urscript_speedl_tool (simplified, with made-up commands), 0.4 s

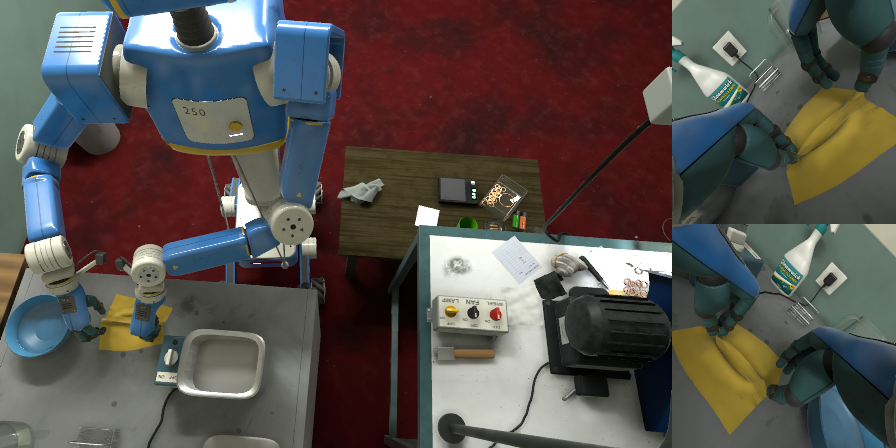R -556 1084 192, 6 100 -1, 10 -1 -100, 29, tips 15 25 124, 22 69 125, 4 68 125. L -435 1111 184, -6 100 0, 19 1 98, 0, tips 15 -39 125, 22 -51 126, 4 -51 125. Base. Camera 1981, 2 92 39, 100 -2 0

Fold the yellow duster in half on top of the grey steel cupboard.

right: speedl(in_tool([0.000, -0.019, 0.065, -0.01, 0.00, 0.13]), a=5)
right: rq_move(179)
right: set_thumb([0.000, 0.000, 0.000])
right: set_index([0.000, 0.000, 0.000])
right: set_middle([0.000, 0.000, 0.000])
left: speedl(in_tool([0.000, 0.000, 0.000, 0.00, 0.00, 0.00]), a=5)
left: rq_move(254)
left: set_thumb([0.000, 0.000, 0.000])
left: set_index([0.000, 0.000, 0.000])
left: set_middle([0.000, 0.000, 0.000])
set_base([0.000, 0.000, 0.000])
